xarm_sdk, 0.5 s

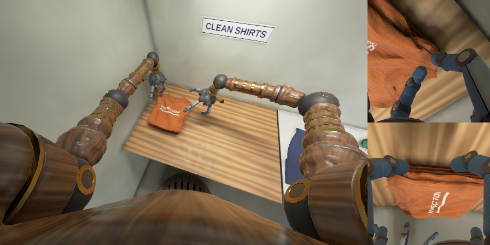R 690 -61 979, 8 34 -94, -61 76 23, 174, tips 0 -55 177, 60 0 179, 0 139 161, -137 0 162. L 846 285 950, -7 2 -100, 27 96 0, 16, tips 0 18 179, 143 0 161, 0 -18 179, -146 0 157. Base. Head 5 60. Camera 107 5 1734, 49 4 -87, 9 -100 0
right.set_servo_cartesian([690.3, -60.9, 978.8, 166.4, 15.3, -145.1])
right.set_gripper_position(758)
right.move_thumb(0.0, -55.0, 176.6)
right.move_index(59.6, 0.1, 178.6)
right.move_middle(-0.1, 138.8, 161.2)
right.move_ring(-137.4, 0.0, 162.0)
left.set_servo_cartesian([846.5, 284.9, 950.0, 179.8, -4.3, 164.4])
left.set_gripper_position(70)
left.move_thumb(0.0, 18.1, 178.7)
left.move_index(142.6, -0.1, 160.6)
left.move_middle(0.1, -17.5, 178.8)
left.move_ring(-146.3, -0.1, 157.3)
base.move(0.0, 0.0, 0.0)
head.move(4.9, 60.0)

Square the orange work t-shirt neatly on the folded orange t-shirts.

right.set_servo_cartesian([690.0, -60.4, 979.2, 166.5, 15.3, -145.0])
right.set_gripper_position(759)
right.move_thumb(0.0, -55.6, 176.9)
right.move_index(59.9, 0.7, 178.5)
right.move_middle(-0.1, 139.1, 161.0)
right.move_ring(-138.8, 0.0, 160.8)
left.set_servo_cartesian([812.8, 281.1, 965.7, 179.9, -1.2, 176.7])
left.move_thumb(0.0, 18.0, 178.7)
left.move_index(145.0, 0.0, 158.2)
left.move_middle(0.1, -17.6, 179.3)
left.move_ring(-146.4, -0.1, 157.7)
